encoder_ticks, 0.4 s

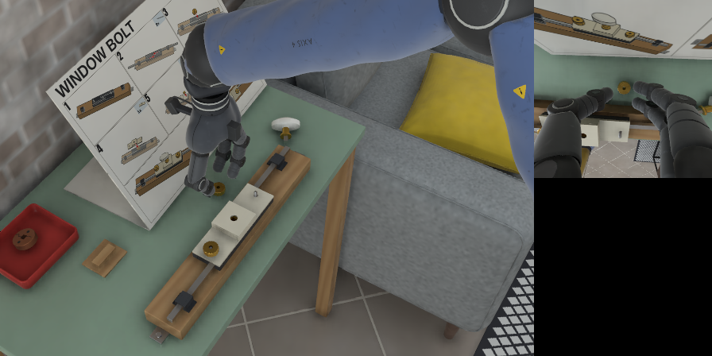R joints -36 139 -16 83 -28 44 -130, 702 -816 48, 0 1 -100, -34 -94 -1, 32, tips 0 -28 176, 15 26 178, -15 27 178. Torso joints 450. Base. Camera 466 -67 992, 12 -62 -77, -98 -19 0
1633,3633,1863,2989,1733,2550,571,32,0,-28,176,15,26,178,-15,27,178,450,0,0,2048

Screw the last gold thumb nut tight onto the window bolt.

1624,3613,1890,2987,1702,2532,554,31,0,-27,176,15,25,177,-15,27,178,449,0,0,2048
